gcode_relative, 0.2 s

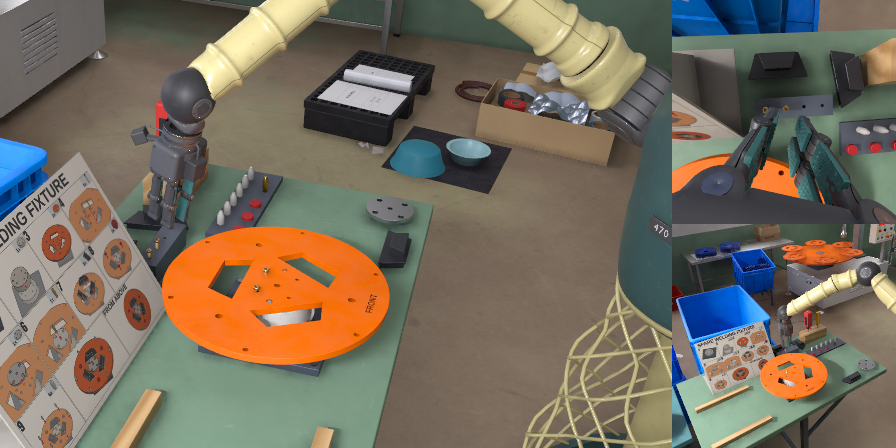R 897 -455 134, 10 -17 -98, -87 -50 0, 24. Base. Camera 1308 812 911, -44 -74 -51, -88 46 9

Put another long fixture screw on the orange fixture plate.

G91 G1 X14.9 Y-23.8 Z-10.9
